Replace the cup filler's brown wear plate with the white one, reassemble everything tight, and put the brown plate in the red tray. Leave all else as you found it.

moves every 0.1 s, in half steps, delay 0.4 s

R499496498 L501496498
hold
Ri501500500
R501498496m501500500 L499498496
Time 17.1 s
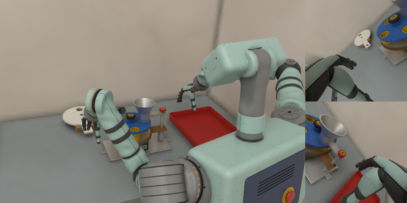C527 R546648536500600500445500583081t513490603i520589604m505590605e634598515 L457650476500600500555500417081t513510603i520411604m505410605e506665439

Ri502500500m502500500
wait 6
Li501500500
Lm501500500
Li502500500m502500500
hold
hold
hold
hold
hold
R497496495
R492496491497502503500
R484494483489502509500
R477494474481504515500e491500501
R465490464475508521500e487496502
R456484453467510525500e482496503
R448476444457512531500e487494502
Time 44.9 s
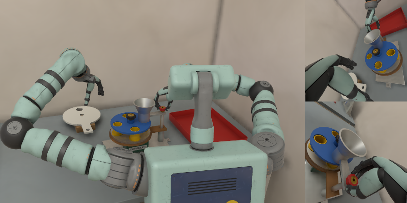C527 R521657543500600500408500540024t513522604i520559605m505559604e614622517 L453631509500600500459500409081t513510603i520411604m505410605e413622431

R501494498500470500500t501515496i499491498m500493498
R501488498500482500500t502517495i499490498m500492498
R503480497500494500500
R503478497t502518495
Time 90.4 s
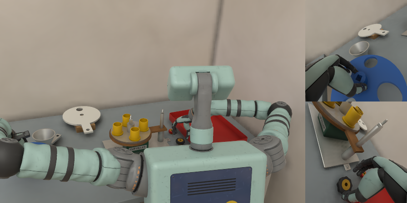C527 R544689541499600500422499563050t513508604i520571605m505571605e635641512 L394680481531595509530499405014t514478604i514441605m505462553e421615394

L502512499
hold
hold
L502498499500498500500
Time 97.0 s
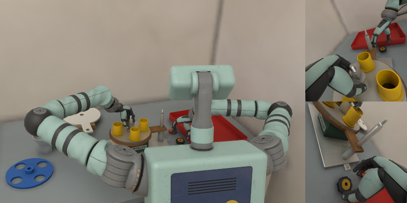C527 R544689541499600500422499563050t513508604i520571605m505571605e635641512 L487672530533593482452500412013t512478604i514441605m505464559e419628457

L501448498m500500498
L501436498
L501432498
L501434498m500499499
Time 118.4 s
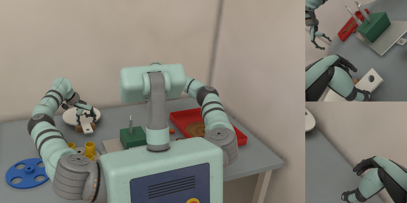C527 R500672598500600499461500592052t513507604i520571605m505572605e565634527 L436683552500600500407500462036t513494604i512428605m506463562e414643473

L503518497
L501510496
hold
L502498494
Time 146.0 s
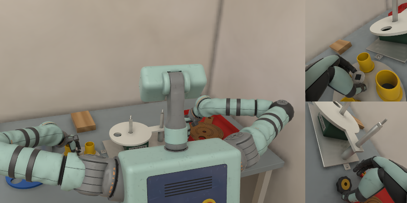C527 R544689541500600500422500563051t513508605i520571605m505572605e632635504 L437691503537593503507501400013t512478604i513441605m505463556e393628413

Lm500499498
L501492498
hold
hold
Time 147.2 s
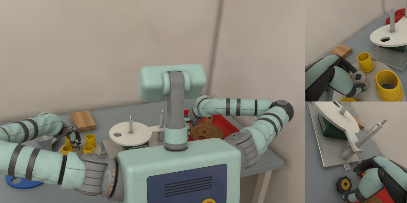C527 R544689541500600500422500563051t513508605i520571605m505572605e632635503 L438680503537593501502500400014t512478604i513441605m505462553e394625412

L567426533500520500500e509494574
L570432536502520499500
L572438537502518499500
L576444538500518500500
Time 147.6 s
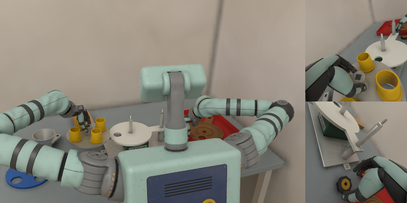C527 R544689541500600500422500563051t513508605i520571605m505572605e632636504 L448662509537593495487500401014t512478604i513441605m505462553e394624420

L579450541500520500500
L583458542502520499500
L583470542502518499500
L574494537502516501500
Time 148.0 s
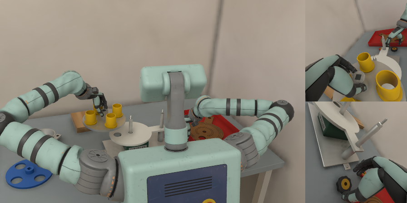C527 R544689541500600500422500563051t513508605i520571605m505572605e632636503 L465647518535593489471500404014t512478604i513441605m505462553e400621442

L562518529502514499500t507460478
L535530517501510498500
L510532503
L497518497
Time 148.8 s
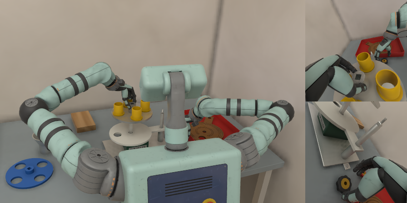C527 R544689542500600500422500563051t513508605i520571605m505572605e632636503 L488649530533593482453500412014t513478604i513441605m505462553e413624464

hold
hold
hold
hold
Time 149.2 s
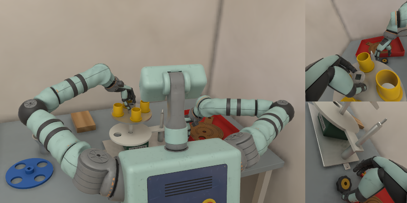C527 R544689542500600500422500563051t513508605i520571605m505572605e632636503 L487649530533593483453500412014t513478604i513441605m505462553e412624464

L497502495e500500500
L497512497500502500500e498506499
L497516497
L499514498
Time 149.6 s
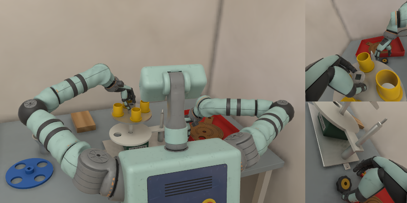C527 R544689542500600500422500563051t513508605i520571605m505572605e632636503 L487649530533593483453500412014t513478604i513441605m505462553e412624464

L499506498
hold
hold
hold
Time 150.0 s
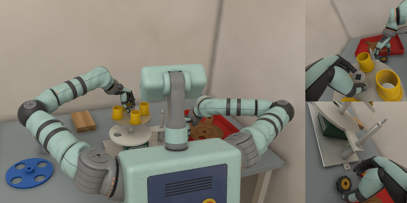C527 R544689542500600500422500563051t513508605i520571605m505572605e632635503 L487653530533593482452500412014t513478604i513441605m505462553e411625464

hold
hold
L499494496
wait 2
L499498498
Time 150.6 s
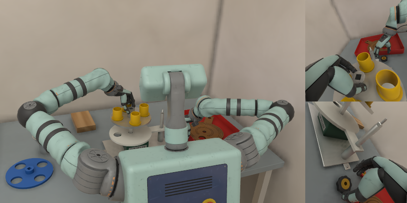C527 R544689542500600500422500563051t513508605i520571605m505572605e632635503 L487654530533593482452500412014t513478604i513441605m505462553e411626464

L498502499
L499504498
L499504498
hold
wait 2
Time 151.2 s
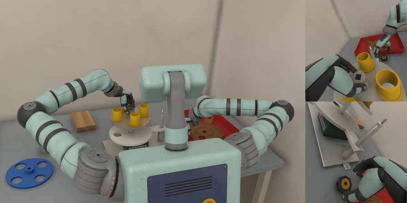C527 R544689542500600500422500563051t513508605i520571605m505572605e632635503 L487655530533593482452500412014t513478604i513441605m505462553e411627463

L501516496
L501538496501500502500
L499546498
L499546498
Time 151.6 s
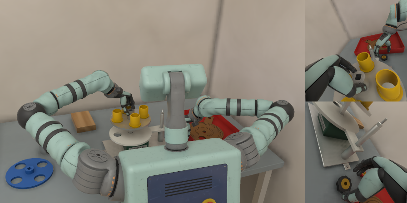C527 R544689542500600500422500563051t513508605i520571605m505572605e632635503 L486656530533593482452500412014t513478604i513441605m505462553e411627463

L501544496
L499538496501500502500
L499518498
hold
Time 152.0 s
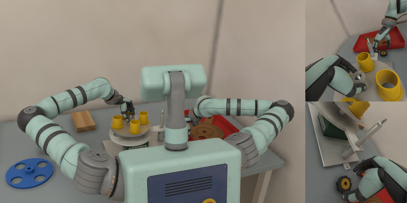C527 R544689542500600500422500563051t513508605i520571605m505572605e632635503 L487665530532593483452500412014t513478604i513441605m505462553e410631464

hold
hold
L501500496t503478492i503523492
Lt499500500i500501500
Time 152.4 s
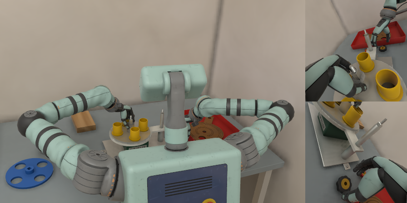C527 R544689541500600500422500563051t513508605i520571605m505572605e632635503 L487672530531594483452500412014t513478604i513441605m505462553e410635464

Lt500501500i500499500
L499494498t500501500i500499500
L499474498t500501500i500499500
L501450498t500502500i500498500
L499434498t500509500i500493500m500501504
L494430494500498500500t500508500i500494500m500500505
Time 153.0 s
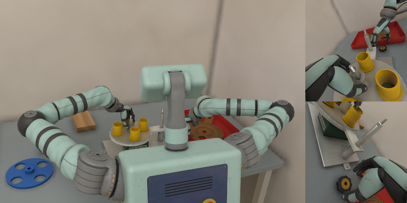C527 R544689541500600500422500563051t513508605i520571605m505572605e632635503 L487672530531594483452500412017t513480604i513438605m505462553e410635464

L469440480500492500500t500505500i500498500m500500505
L442456465500484500500t500501500i500502500m500500505
L420474454500482500500i500502500m500501504
L409490449499480502500t500499500m500501504e454486413
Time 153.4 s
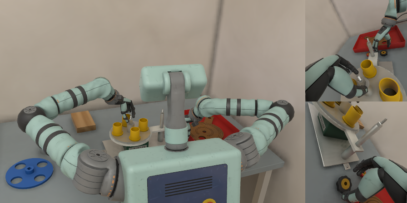C527 R544689541500600500422500563051t513508605i520571605m505572605e632635503 L486662530531594483452500412024t513485604i513434605m505463555e410631464

L405502448499480502500e459488408
L408508447499480502500
L408512447499480502500
L407514448498482501500
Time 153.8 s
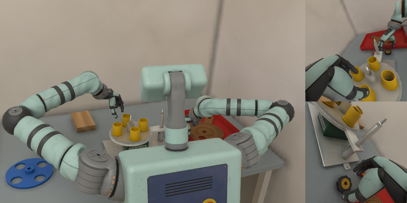C527 R544689541500600500422500563051t513508605i520571605m505572605e632635503 L473654523533594487463500407026t512488604i513434605m505463561e404626453

L407518448498482501500
L409520449499480502500
L411520450499480504500
L411522450499480504500
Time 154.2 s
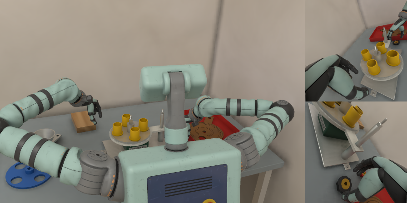C527 R544689541500600500422500563051t513508605i520571605m505572605e632636503 L452656512533594493478500402025t513487604i513434605m505464562e396623431

L411526450499480502500
L413528450499480502500
L415532451499480502500
L415534451499480502500
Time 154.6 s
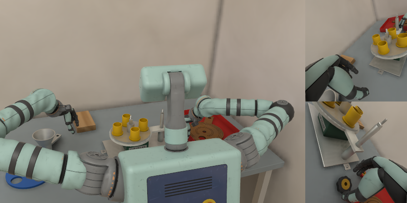C527 R544689541500600500422500563051t513508605i520571605m505572605e632636503 L432661501533594497493500400025t513487604i513434605m505464562e395621410

L417540451499480502500
L422546455499480502500t500499500i500502500e510500476
L431554460499482504500i500501500e502506486
L444562466499482504500
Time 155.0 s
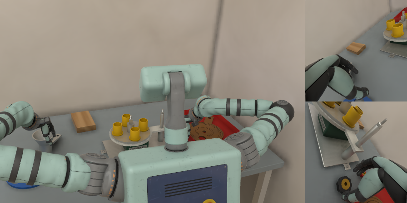C527 R544689541500600500422500563051t513508605i520571605m505572605e632636504 L413669491533595503508500400025t513487604i513434605m505464562e400616395

L467558479499488502500
L488546490499494502500
L499522498
L502504499
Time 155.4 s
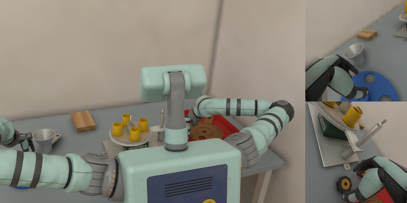C527 R544689541500600500422500563051t513508605i520571605m505572605e632636504 L396680482531595507522500403024t513486604i513435605m505464562e402615388

L502496499500500500500
L502496499
L502500499500498500500
L502510501500494500500
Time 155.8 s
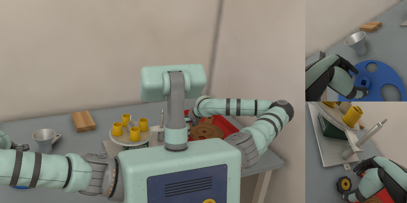C527 R544689541500600500422500563051t513508605i520571605m505572605e632636504 L393689480530595508527500404024t513486604i513435605m505464562e402616389

L503522503500488500500
L504526501500488500500
L502522499500488500500
L502516499
L502510499
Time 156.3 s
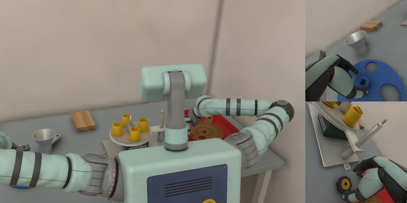C527 R544689541500600500422500563051t513508605i520571605m505572605e632636504 L393690480530595509529500404024t513486604i513435605m505464562e401616390

hold
hold
Lt500498500i500503500
Lt500495500i500505500
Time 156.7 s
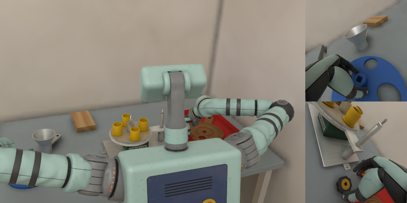C527 R544689541500600500422500563051t513508605i520571605m505572605e632636504 L394696481529595511536500407024t513486604i513435605m505464562e400617392

Li500505500
Lt500496500i500506500
Lt500496500i500500499
Lt500499500i500499500
Lt501487497i502514496m500500499
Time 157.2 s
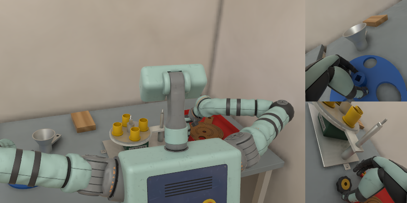C527 R544689541500600500422500563051t513508605i520571605m505572605e632635504 L394696481529595511536500407021t513485604i513438606m505464562e400617392

Lt503474491i504528490m500500497
Lt504465485i506536483
L501494498m500500497
L501490498t504466485m500500497
L501488498
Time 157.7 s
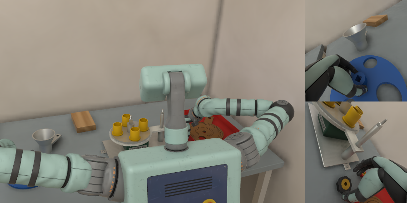C527 R544689541500600500422500563051t513508605i520571605m505572605e632635504 L394696481529595511536500407016t513481604i513440605m505464562e400617392

L502488499t505466484m500500497
L502478499
L501470498
L501476498m500500498
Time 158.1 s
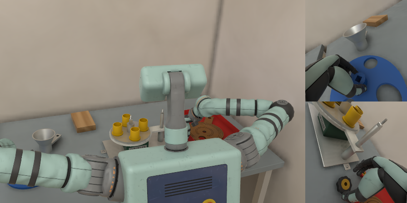C527 R544689541500600500422500563051t513508605i520571605m505572605e632636504 L394696481529595511536499407014t512479604i513442605m505464558e400617392

hold
hold
Lm500499498
hold
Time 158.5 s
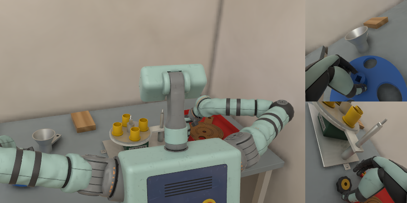C527 R544689541500600500422500563051t513508605i520571605m505572605e632635504 L393692481529595511536499407014t513479604i512442605m505464556e401616390

hold
L502494499
L504494499
hold
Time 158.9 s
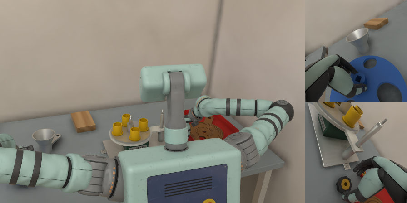C527 R544689541500600500422500563051t513508605i520571605m505572605e632636504 L393691481529595511536499407014t513479604i512442605m505463553e401615390

hold
L501496498
hold
L502482499502502501500
L502458499502504501500
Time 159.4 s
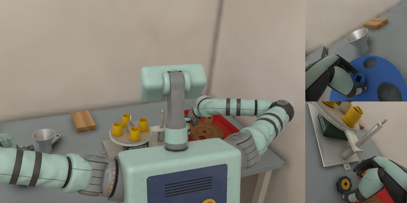C527 R544689541500600500422500563051t513508605i520571605m505572605e632635504 L394691481529595511536500407014t513479604i512442605m505463553e401615390

L506432500500508500500t503466485
L510410503500512500500
L517400507500512500500
L526398512500512500500
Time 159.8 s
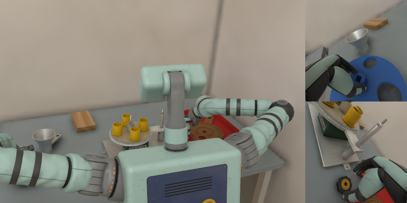C527 R544689541500600500422500563051t513508605i520571605m505572605e632636504 L394690481529595511536500407014t513479604i512442605m505463553e402615390

L535398517500514500500
L544404520500514500500
L553412525502514499500
L561420531502512499500
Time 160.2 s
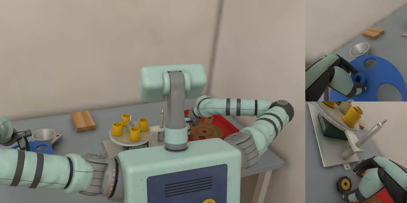C527 R544689541500600500422500563051t513508605i520571605m505572605e632635504 L396670482530595509528500404014t513479604i512442605m505463553e405613386

L570428536500512500500
L576440538500514500500
L581450542501514498500
L587460543501514498500
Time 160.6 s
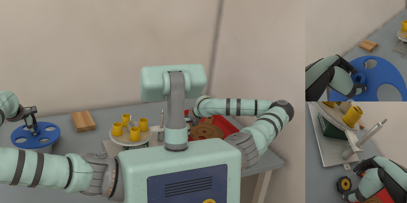C527 R544689541500600500422500563051t513508605i520571605m505572605e632636504 L405653486530595506519500402014t513479604i512442605m505463553e404613387

L591470545502514499500
L593478545502514499500e487518596
L592486547500512500500e495512599
L594494548500512500500
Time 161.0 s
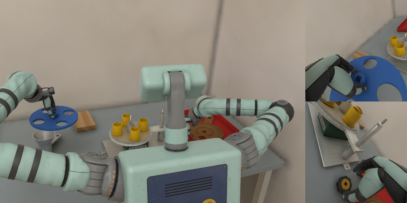C527 R544689541500600500422500563051t513508605i520571605m505572605e632636504 L421640495531595503509500400014t513479604i512442605m505463553e398616399

L595500546502514499500
L593506545502514499500
L591510545502514501500
L591516545500512500500
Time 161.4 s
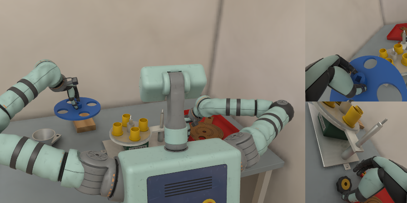C527 R544689541500600500422500563051t513508605i520571605m505572605e632636504 L441636506531595500499500400014t513479604i512442605m505463553e395620420

L589524544501512498500
L587530545502514499500
L581534542502514499500
L572542537502512499500
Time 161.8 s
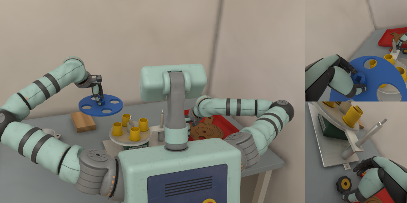C527 R544689541500600500422500563051t513508605i520571605m505572605e632635504 L461637516530595497489501401014t513479604i512442605m505463553e399622441

L551544526502508499500
L522540511501504498500
L504528501
L499512498
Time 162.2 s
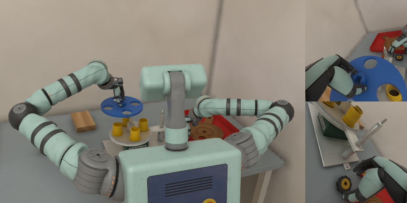C527 R544689542500600500422500563051t513508605i520571605m505572605e632635503 L480644526530595494479500402014t513479604i512442605m505463553e408625459

hold
hold
hold
hold
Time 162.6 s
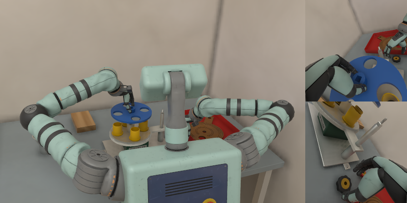C527 R544689542500600500422500563051t513508605i520571605m505572605e632635503 L488653530530595493475501403014t513479604i512442605m505463553e412630465

L497496497
L495496496
hold
hold
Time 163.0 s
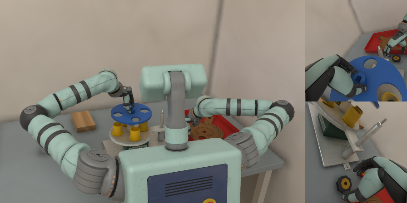C527 R544689541500600500422500563051t513508605i520571605m505572605e632635503 L488653530530595493475501403014t513479604i512442605m505463553e412631465

hold
L501506496499500502500t502466485
L501516496
L499518496
